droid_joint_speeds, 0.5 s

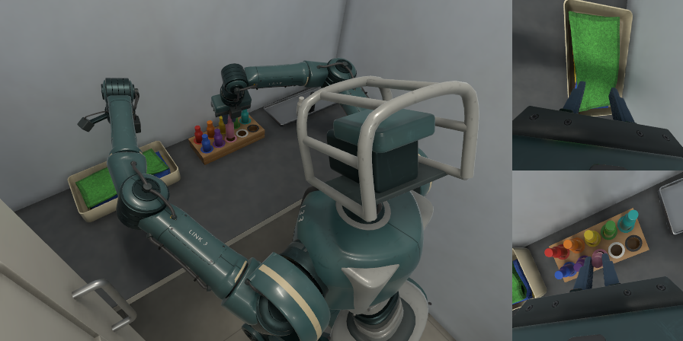R joints 109 26 -93 86 -95 93 -99, 558 -131 123, 35 -14 -93, -40 -92 -1, 18. L joints 114 14 -106 44 -80 91 96, 647 189 154, 23 14 -96, 91 -39 16, 44. Torso joints 246. Base. Camera -73 391 781, 47 -47 -75, -72 -69 -2

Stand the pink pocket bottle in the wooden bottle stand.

[-0.02, 0.01, -0.01, 0.01, -0.02, -0.02, 0.02, 0.89, 0.00, 0.00, 0.00, 0.00, 0.00, 0.00, 0.00, 0.60, 0.000, 0.000, 0.000, 0.000]
